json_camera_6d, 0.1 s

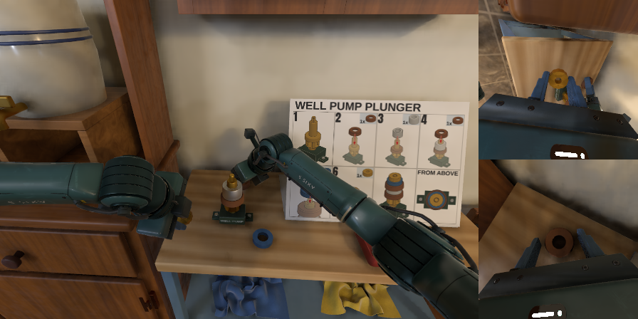R 2 60 687, -39 41 83, 78 -34 53, 71. L -123 122 494, 13 43 89, 16 -90 41, 35. Base. Camera 443, 0 -84 -54
{"right": {"position": [0.002, 0.060, 0.687], "rotation": [-0.497, -0.848, 0.187, 0.778, -0.339, 0.530], "gripper": 0.071}, "left": {"position": [-0.123, 0.122, 0.494], "rotation": [-0.978, -0.090, 0.188, 0.161, -0.897, 0.411], "gripper": 0.035}, "base": [0.000, 0.000, 0.000]}

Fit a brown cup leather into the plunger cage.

{"right": {"position": [0.002, 0.060, 0.687], "rotation": [-0.496, -0.848, 0.187, 0.779, -0.339, 0.528], "gripper": 0.031}, "left": {"position": [-0.123, 0.122, 0.494], "rotation": [-0.978, -0.090, 0.188, 0.161, -0.898, 0.410], "gripper": 0.000}, "base": [0.000, 0.000, 0.000]}
